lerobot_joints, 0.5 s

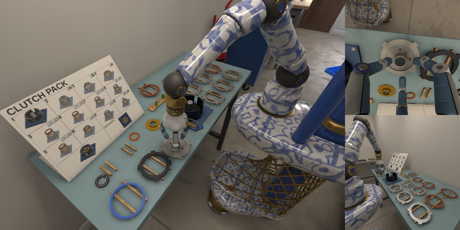R joints -51 36 8 94 -6 51 -4, 328 421 56, 0 0 -100, 40 92 0, 53, tips 0 -35 147, 30 17 147, -30 17 147. Torso joints 522. Base. Camera 82 780 604, 42 -59 -69, -81 -58 0
{"j1.pos": -51.4, "j2.pos": 35.7, "j3.pos": 8.3, "j4.pos": 94.0, "j5.pos": -6.1, "j6.pos": 50.6, "j7.pos": -4.4, "grip.pos": 37, "thumb_x.pos": 0.0, "thumb_y.pos": -34.7, "thumb_z.pos": 146.5, "index_x.pos": 30.2, "index_y.pos": 17.4, "index_z.pos": 146.9, "middle_x.pos": -29.7, "middle_y.pos": 17.2, "middle_z.pos": 146.5, "t1.pos": 521.9, "forward.pos": 0.0, "left.pos": 0.0, "turn_left.pos": 0.0}

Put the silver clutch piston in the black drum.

{"j1.pos": -49.0, "j2.pos": 36.3, "j3.pos": 11.3, "j4.pos": 96.1, "j5.pos": -9.4, "j6.pos": 48.3, "j7.pos": -16.3, "grip.pos": 37, "thumb_x.pos": 0.0, "thumb_y.pos": -34.7, "thumb_z.pos": 146.6, "index_x.pos": 30.0, "index_y.pos": 17.0, "index_z.pos": 147.0, "middle_x.pos": -30.0, "middle_y.pos": 17.1, "middle_z.pos": 147.0, "t1.pos": 521.9, "forward.pos": 0.0, "left.pos": 0.0, "turn_left.pos": 0.0}
